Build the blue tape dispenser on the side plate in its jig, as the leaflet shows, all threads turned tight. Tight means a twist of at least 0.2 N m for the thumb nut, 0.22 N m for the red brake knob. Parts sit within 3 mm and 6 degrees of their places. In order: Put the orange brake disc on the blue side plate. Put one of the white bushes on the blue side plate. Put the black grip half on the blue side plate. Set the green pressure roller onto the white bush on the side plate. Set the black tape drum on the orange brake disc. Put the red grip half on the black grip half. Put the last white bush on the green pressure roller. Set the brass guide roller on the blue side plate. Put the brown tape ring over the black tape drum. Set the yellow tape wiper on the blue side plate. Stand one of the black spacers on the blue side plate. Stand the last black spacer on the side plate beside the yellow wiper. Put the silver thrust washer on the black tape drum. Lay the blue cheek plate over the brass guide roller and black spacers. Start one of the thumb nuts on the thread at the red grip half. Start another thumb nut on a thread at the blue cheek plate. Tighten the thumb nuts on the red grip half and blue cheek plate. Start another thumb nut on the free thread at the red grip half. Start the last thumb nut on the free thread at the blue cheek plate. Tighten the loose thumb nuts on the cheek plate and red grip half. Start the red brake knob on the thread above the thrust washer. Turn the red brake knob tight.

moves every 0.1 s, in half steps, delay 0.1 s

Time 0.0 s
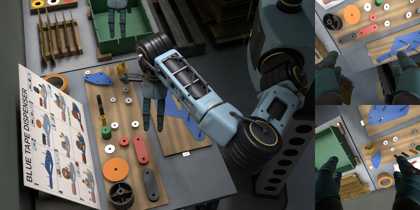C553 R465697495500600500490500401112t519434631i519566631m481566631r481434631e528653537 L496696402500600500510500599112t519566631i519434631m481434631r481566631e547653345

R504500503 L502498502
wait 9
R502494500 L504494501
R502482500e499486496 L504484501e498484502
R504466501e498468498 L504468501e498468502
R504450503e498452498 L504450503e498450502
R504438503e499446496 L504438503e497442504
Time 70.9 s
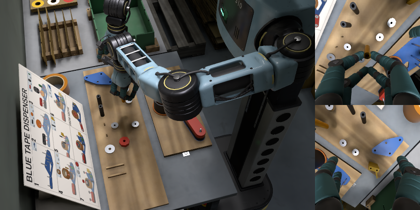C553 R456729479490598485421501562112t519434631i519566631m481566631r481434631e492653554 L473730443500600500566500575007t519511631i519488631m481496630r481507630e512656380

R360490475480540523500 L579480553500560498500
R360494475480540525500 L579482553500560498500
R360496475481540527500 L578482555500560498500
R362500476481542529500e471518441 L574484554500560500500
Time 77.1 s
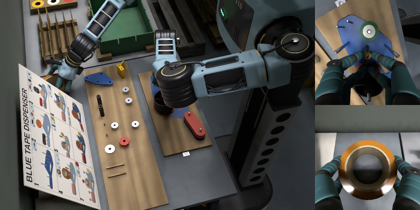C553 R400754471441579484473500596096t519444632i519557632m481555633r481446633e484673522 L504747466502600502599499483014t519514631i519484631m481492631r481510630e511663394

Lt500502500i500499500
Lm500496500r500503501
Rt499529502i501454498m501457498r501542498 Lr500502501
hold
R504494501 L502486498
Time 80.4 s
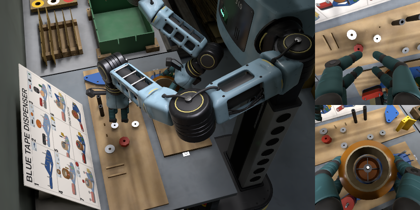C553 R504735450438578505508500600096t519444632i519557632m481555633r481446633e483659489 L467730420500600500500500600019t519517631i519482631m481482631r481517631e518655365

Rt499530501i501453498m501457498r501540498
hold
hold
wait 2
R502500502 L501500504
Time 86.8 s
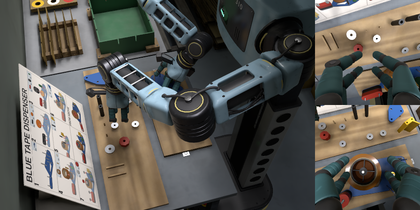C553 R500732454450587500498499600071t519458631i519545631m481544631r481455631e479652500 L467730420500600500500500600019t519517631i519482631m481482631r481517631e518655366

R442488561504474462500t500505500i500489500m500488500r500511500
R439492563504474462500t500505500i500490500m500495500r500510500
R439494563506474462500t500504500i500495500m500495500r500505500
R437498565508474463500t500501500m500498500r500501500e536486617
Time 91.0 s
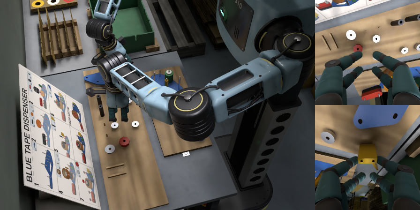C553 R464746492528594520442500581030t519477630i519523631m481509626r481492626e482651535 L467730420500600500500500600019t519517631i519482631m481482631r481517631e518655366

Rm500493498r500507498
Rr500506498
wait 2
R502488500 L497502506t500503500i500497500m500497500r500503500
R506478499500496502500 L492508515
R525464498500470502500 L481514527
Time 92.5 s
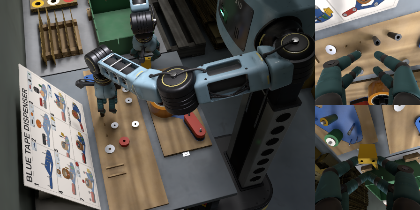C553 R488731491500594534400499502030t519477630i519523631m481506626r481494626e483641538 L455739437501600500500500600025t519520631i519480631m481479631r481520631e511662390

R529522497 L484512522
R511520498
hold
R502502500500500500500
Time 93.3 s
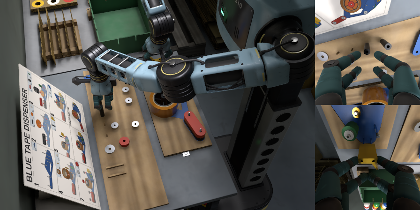C553 R495734491491594533404500473030t519477630i519523631m481506626r481494626e481642535 L451742442500600500500500600025t519520631i519480631m481479631r481520631e511664399

hold
L505498497
hold
hold
hold
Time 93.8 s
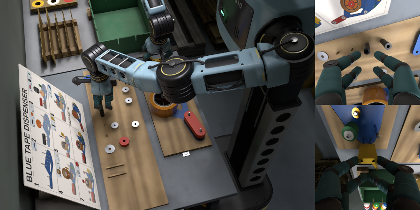C553 R495734491491594533404500473030t519477630i519523631m481506626r481494626e481643535 L452742442500600500500500600025t519520631i519480631m481479631r481520631e511664399

hold
R502502500 L503504496
R502504500e502512502 L503510496
R502508500500498500500e501520508 L505520497
R502508498e503524509 L504524499e505510509
R502510498e501520504 L504522499e504512515
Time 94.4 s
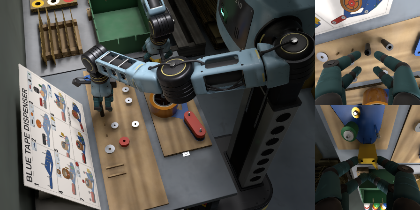C553 R495735491491594533404500473030t519477630i519523631m481506626r481494626e482644536 L452743441500600500500500600025t519520631i519480631m481479631r481520631e511665399

R502508498 L502514498
R502508498 L502508498
R504508499
L504500499
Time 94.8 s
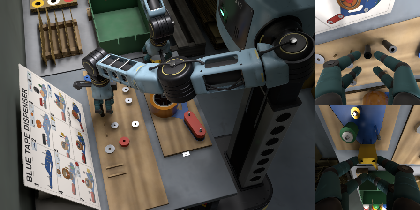C553 R495737491491594533404500472030t519477630i519523631m481506626r481494626e482647536 L451747441500600500500500600025t519520631i519480631m481479631r481520631e512666401

hold
hold
hold
R502510498t500516496m500495497 Lt500495500i500505500m500505500r500494500
R502522498t500515496i500476491m500496498r500505498
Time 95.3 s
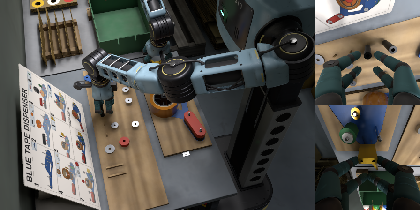C553 R495737491491594532404500472030t519477630i519523631m481506626r481494626e482647536 L452747441500600500500500600025t519520631i519480631m481479631r481520631e512666401

R502532498r500504498 Lt500495500i500505500r500494500
R502534498i500477491m500496498 Lt500495500i500505500m500505500r500494500
R502530498m500497498 Lt500495500i500505500m500504500r500494500
R502522498t500514496r500503499e502522500 Lt500495500i500505500m500504500r500494500
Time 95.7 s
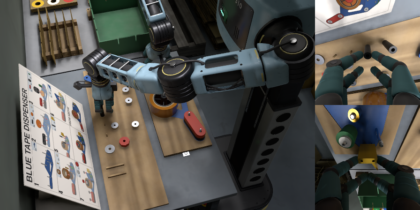C553 R495742491491594533404500472030t519477631i519523631m481506626r481494626e481650534 L452747441500600500500500600013t519514631i519485631m481484631r481514631e512666401

Re504518503 Lt500500499i500500499m500505500r500494500
R502504500 Li500500499r500494499
Lt500500499m500505500
Lm500505500r500497500
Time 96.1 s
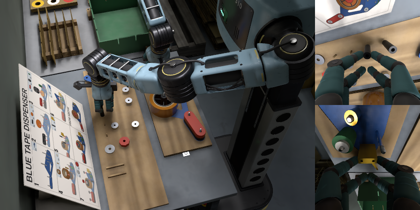C553 R495745491491594533404500472030t519477631i519523631m481507626r481494626e482653534 L452747441500600500500500600012t519514631i519485631m481490631r481507631e512666401

Ri500478492m500497499 Lt500501500m500505500
Lt500498499i500504498m500504498r500496498
Lt500493498i500511496m500510495r500489494
Rt500511497i500483495m500498499r500502499 Lt500488495i500518492m500517490r500482489
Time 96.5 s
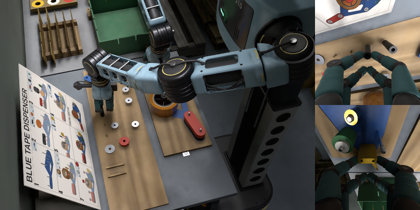C553 R495745491491594532404500472030t519477631i519523631m481507626r481494626e482653535 L452747441500600500500500600011t519514631i519486630m481492631r481505631e512666401

Rt500504500i500494499m500499500r500501500 Lt500488495i500518492m500518490r500481489
Rt500499500i500501500m500501500r500499500 Li500518492
Rt500497500i500503500m500503500r500497500 Lr500482490
Rt500495499i500505499m500505500r500495500
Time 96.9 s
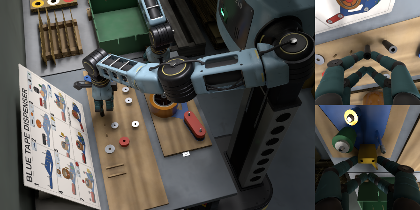C553 R495745491491594532404500472033t519475631i519525631m481508627r481493627e482653535 L452747441500600500500500600008t519512630i519487630m481493631r481504630e512666401

Rt500493500i500507500m500515503r500484503
Rt500496500i500504500m500516504r500483504
Rt500499500i500501500m500514503r500485503
Rt500501500i500499500m500509502r500491502
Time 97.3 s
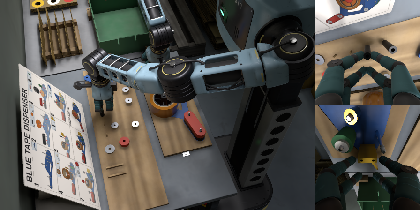C553 R495745491491594532404500472045t519470631i519530631m481521629r481479630e482653535 L452747441500600500500500600008t519512630i519487630m481493631r481504630e512666401

Rm500506501r500495501
R502496498t500501500r500497501
R502476498 L504490499
R498454498500506500500 L504480499
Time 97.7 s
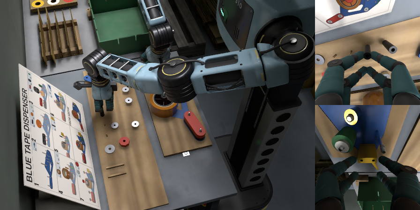C553 R495745491491594532404500472043t519471631i519530631m481528631r481472631e482653535 L452747441500600500500500600008t519512630i519487630m481493631r481504630e512666401

R476444500490530498500r500499500 L504458499
R447448502480560499500 L510442500
R420456505472582500500 L544434515
R404464507469590501500 L586436534
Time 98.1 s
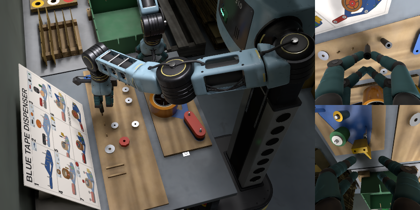C553 R489736491498596527400500494043t519471631i519530631m481529631r481471631e484648542 L452740442500600500500500600008t519512630i519487630m481493631r481504630e511663398

R399468508471588505500 L622444550
R404472507472584510500 L643452557
R420478503476578512500 L652458561
R439484502480568513500 L654462561
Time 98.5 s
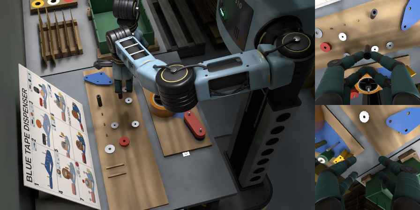C553 R472731492505600508411501545043t519471631i519530631m481529631r481471631e491646554 L472730450499600500500500600008t519512630i519487630m481493631r481504630e511657387

R465490503488546510500 L656466564
L654468563
R498498500 L654472563
R502500498500500502500 L650478561
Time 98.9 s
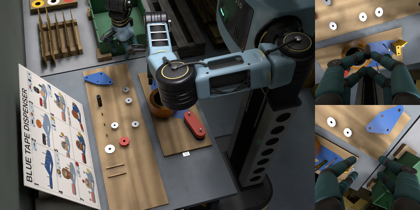C553 R465729492501600500426500567043t519471631i519530631m481529631r481471631e494647557 L499724461499600500500500600008t519512630i519487630m481493631r481504630e510654386

L631488553
L605500541
L565516525
L533526511
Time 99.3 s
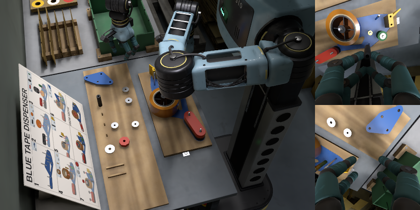C553 R465730492500600500425500567043t519471631i519530631m481529631r481471631e494647557 L520723470499600500500500600008t519512630i519487630m481493631r481504630e509655394

L512522502
L504512499
R502498498 L502504498
hold
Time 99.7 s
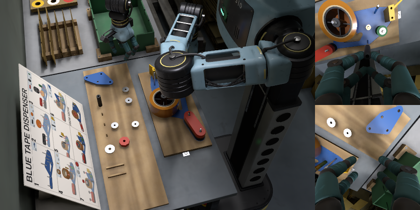C553 R465730492500600500425500567043t519471631i519530631m481529631r481471631e494647557 L522726471500600500500500600008t519512630i519487630m481493631r481504630e510657397

hold
L502502500
L500506500
L500508500
L500510500
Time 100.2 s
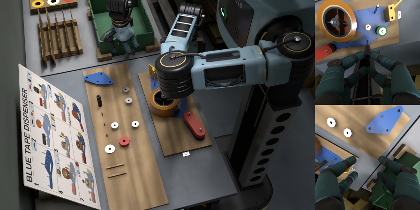C553 R465730492500600500425500567043t519471631i519530631m481529631r481471631e494647557 L522727471500600500500500600008t519512630i519487630m481493631r481504630e510657397

L502510498
L502510498
L502508498
L502508498
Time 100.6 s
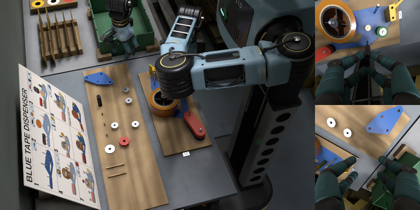C553 R465730492500600500425500567043t519471631i519530631m481529631r481471631e494647557 L522729471500600500500500600008t519512630i519487630m481493631r481504630e510658397

hold
hold
hold
hold
L502504498
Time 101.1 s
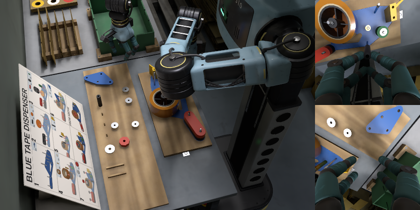C553 R465730492500600500425500567043t519471631i519530631m481529631r481471631e494647557 L522730471500600500500500600008t519512630i519487630m481493631r481504630e510659397

L502508498
L502512498
L502512498
L504512501
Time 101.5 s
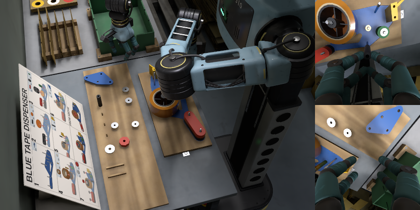C553 R465730492500600500425500567043t519471631i519530631m481529631r481471631e494647557 L522731471500600500500500600008t519512630i519487630m481493631r481504630e510659397

L504512501
L504510499
hold
hold
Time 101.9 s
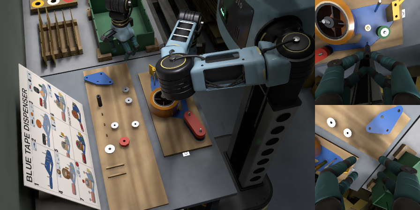C553 R465730492500600500425500567043t519471631i519530631m481529631r481471631e494647557 L522733471500600500500500600008t519512630i519487630m481493631r481504630e510660398

hold
L502508498
L502522498
L502538498
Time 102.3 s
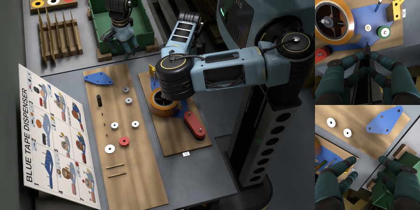C553 R465730492500600500425500567043t519471631i519530631m481529631r481471631e494647557 L522734471500600500500500600008t519512630i519487630m481493631r481504630e510660398

L502550498
L502550498
L502544498
L502532500
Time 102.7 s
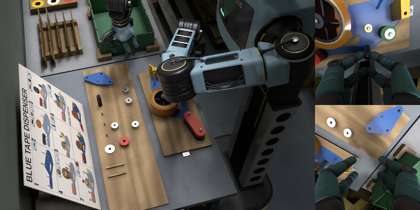C553 R465730492500600500425500567043t519471631i519530631m481529631r481471631e494647557 L522742471500600500500500600008t519512630i519487630m481493631r481504630e511664399

L502522498
hold
hold
hold
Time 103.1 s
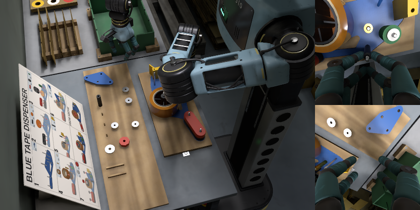C553 R465730492500600500425500567043t519471631i519530631m481529631r481471631e494647557 L522746471500600500500500600008t519512630i519487630m481493631r481504630e512666399

hold
R496502485500516500500t500505500i500495500m500496500r500505500e486496484 Lt500495498i500509497m500509496r500491496
R491508468500530500500 Lt499500500i500501500m500499500r500499500
R481514444500546500500t500505500i500495500m500496500r500505500 Lt500502500i500498500m500498500r500502500
R474520425500554500500t500505500i500495500m500496500r500505500 L502498498t500504500i500496500m500496500r500504500
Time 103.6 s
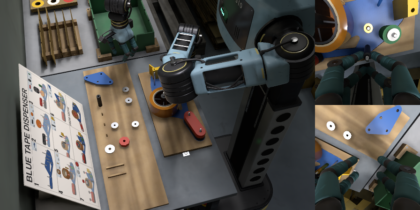C553 R464730490500600500431500572036t519474631i519527631m481526631r481474631e492646555 L522746471500600500500500600010t518513630i519487631m481492631r481505631e512666399

R465524405500562500500i500495500m500496500r500504500 L502488498t501511500i500489500m500487500r500516500
R459528392500566502500t500501500i500498500m500499500r500502500 L500476498t500516500i500484500m500482500r500521500
R456530384500570502500t500504499i500493498m500493499r500507498 L488460488t500511500i500490500r500518500
R458532386500570502500t500501500i500499500m500498500r500501500 L473448477t500505501i500495500
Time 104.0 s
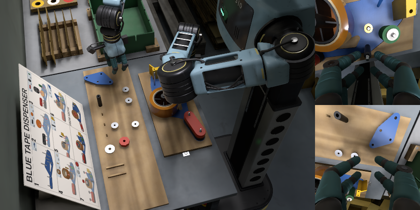C553 R458735476501600500460500592027t519479631i519522631m481523631r481479631e484650541 L522745471500600500500500600030t519523630i519477631m481482631r481517631e512665399

R464528397500564502500t500504499i500493498m500494499r500507498 L459440465m500496500
R469522414500556502500t500499501i500502501m500501501r500498501 L451438462m500498500r500502500
R478514438499548504500 L455448464
R485510457497540504500 L466460472
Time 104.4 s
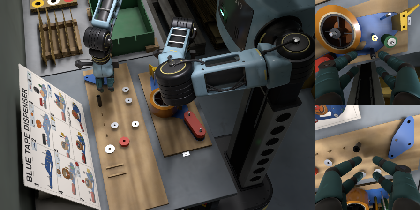C553 R451740458501600501498499600020t519481630i519517630m481518630r481483630e479655522 L515735466500600500500500600040t519528631i519472631m481473631r481527631e510659393

R494504477498526502500t500499500 L480476485
hold
R502500498
hold
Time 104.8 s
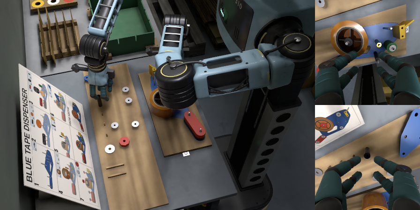C553 R449741452501600500517500599025t519479631i519520631m481520631r481480631e479657516 L510730463500600500500500600040t519528631i519472631m481472631r481528631e510656389

L502500498
hold
hold
L502500498
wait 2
R500504498 L502500498
R500512498
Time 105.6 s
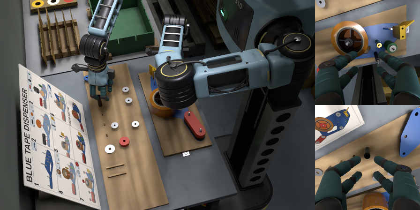C553 R449741452500600500517500599025t519479631i519521631m481520631r481480631e479657516 L510730463500600500500500600040t519528631i519472631m481472631r481528631e510656389

R500520498
R500524500
R502522500
R502516500
